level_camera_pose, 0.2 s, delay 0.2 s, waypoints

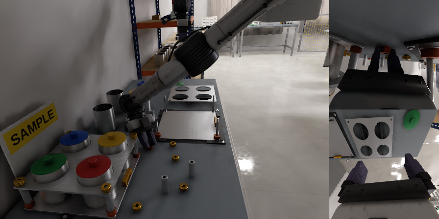R 94 146 1246, 0 100 0, 0 0 100, 94. L -81 447 662, 36 79 -50, 81 0 59, 22. Base. Camera 471, -2 42 91, 100 5 0
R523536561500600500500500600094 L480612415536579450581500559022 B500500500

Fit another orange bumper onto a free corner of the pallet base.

L480604415536579450580501560014
